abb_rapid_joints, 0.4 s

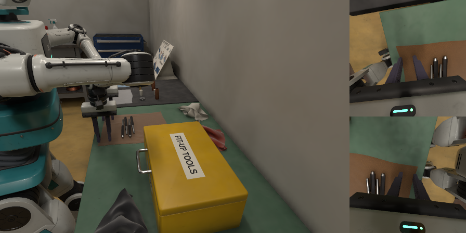R joints 89 4 -111 115 80 -71 34, 270 22 13, 0 0 -100, -98 21 0, 34. L joints 94 54 -120 131 -107 68 157, 317 213 13, 0 0 -100, 98 -21 0, 34. Torso joints 360. Base. Camera 215 -765 511, 40 79 -46, 90 -43 3
T_ROB_R: MoveAbsJ [88.9,4.4,-111.1,114.8,79.9,-71.3,34.3], vmax, fine, tool0;
T_ROB_R: g_MoveTo 33.7;
T_ROB_L: MoveAbsJ [94.1,53.7,-120.2,130.6,-106.5,68.4,157.2], vmax, fine, tool0;
T_ROB_L: g_MoveTo 33.8;
Set_torso [360.1];
Set_base [0.0,0.0,0.0];

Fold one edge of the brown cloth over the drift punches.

T_ROB_R: MoveAbsJ [88.7,4.4,-111.3,114.7,79.7,-71.2,34.3], vmax, fine, tool0;
T_ROB_R: g_MoveTo 30.7;
T_ROB_L: MoveAbsJ [93.8,53.6,-120.2,130.5,-106.8,68.3,157.7], vmax, fine, tool0;
T_ROB_L: g_MoveTo 30.8;
